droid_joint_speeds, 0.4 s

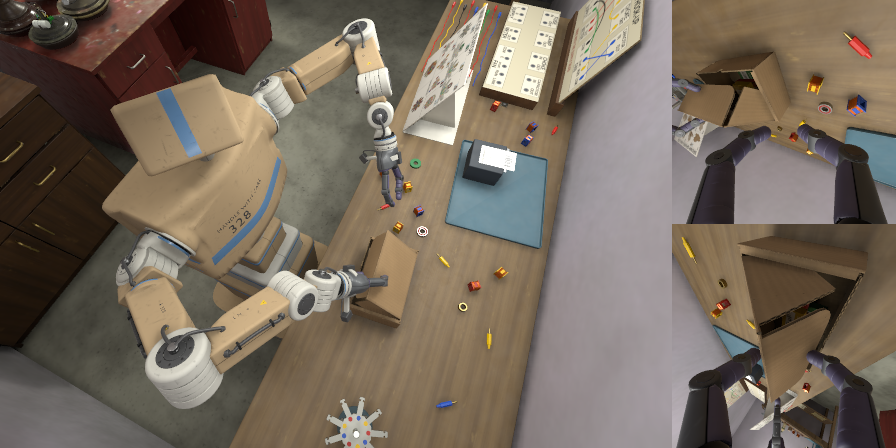R joints 124 25 -115 107 -35 5 -15, 473 -43 951, 34 54 -77, -89 -10 -45, 53, tips 0 -35 146, 0 35 147. L joints 115 57 -95 123 -56 2 69, 450 193 965, 45 -49 -75, 16 87 -46, 30, tips 0 24 146, 0 -23 146. Torso joints 393. Base. Camera 513 -301 1785, -20 39 -90, 91 41 -3

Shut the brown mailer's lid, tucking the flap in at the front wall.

[-0.07, 0.05, -0.04, 0.24, 0.07, -0.40, -0.06, 0.59, 0.000, 0.000, 0.000, 0.000, 0.000, 0.000, 0.00, 0.00, 0.00, 0.01, 0.00, 0.00, 0.00, 0.76, 0.000, 0.000, 0.000, 0.000, 0.000, 0.000, 0.000, 0.000, 0.000, 0.000]
